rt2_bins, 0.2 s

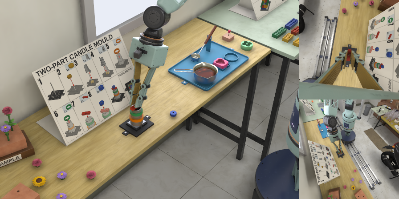R 823 232 131, 20 29 -93, 79 -61 -2, 14. Camera 658 1598 1253, 6 -77 -63, -100 -9 0

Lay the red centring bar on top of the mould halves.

0 128 128 127 128 128 128 241
